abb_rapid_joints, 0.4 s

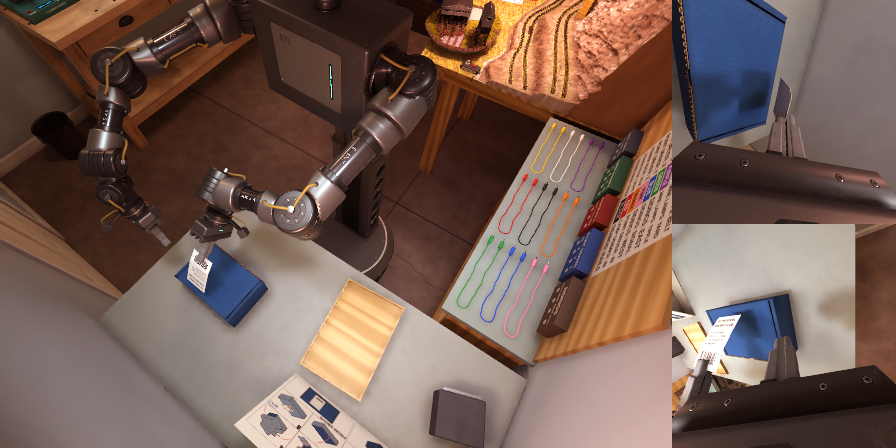R joints 84 24 -113 63 -44 23 -45, 647 -174 161, 5 44 -89, 6 -90 -44, 0. L joints 70 -1 -91 81 -73 -67 74, 613 -23 193, 74 2 -67, 67 2 74, 0. Torso joints 927. Base. Camera 663 536 1088, -36 -32 -88, -63 78 -3
T_ROB_R: MoveAbsJ [84.3,23.9,-113.1,63.0,-43.6,23.2,-45.3], vmax, fine, tool0;
T_ROB_R: g_MoveTo 0.0;
T_ROB_L: MoveAbsJ [69.5,-1.5,-91.0,80.6,-73.0,-67.5,73.5], vmax, fine, tool0;
T_ROB_L: g_MoveTo 0.2;
Set_torso [926.7];
Set_base [0.0,0.0,0.0];

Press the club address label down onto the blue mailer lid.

T_ROB_R: MoveAbsJ [80.2,14.9,-113.1,54.9,-42.1,22.5,-44.1], vmax, fine, tool0;
T_ROB_L: MoveAbsJ [66.4,-1.2,-97.2,80.0,-63.3,-69.2,70.0], vmax, fine, tool0;
T_ROB_L: g_MoveTo 0.3;
